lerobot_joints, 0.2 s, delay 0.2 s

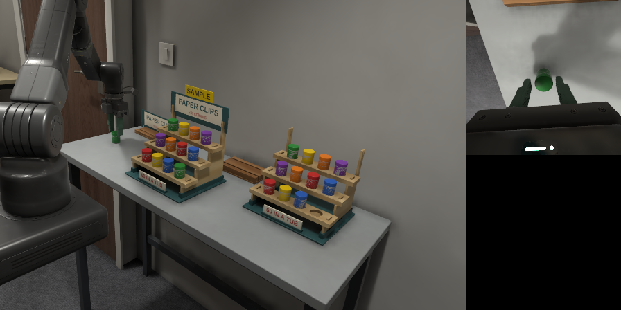R joints -46 55 73 0 52 45, 510 367 869, 0 0 -100, 2 -100 0, 44. Torso joints 486. Base. Camera -241 -808 1358, 73 57 -38, 64 -76 9
{"j1.pos": -45.6, "j2.pos": 54.8, "j3.pos": 73.3, "j4.pos": -0.1, "j5.pos": 51.9, "j6.pos": 44.6, "grip.pos": 40, "t1.pos": 485.8, "forward.pos": 0.0, "left.pos": 0.0, "turn_left.pos": 0.0}

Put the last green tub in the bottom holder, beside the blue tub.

{"j1.pos": -45.6, "j2.pos": 55.4, "j3.pos": 73.4, "j4.pos": -0.1, "j5.pos": 51.2, "j6.pos": 44.6, "grip.pos": 26, "t1.pos": 485.9, "forward.pos": 0.0, "left.pos": -0.1, "turn_left.pos": 0.0}
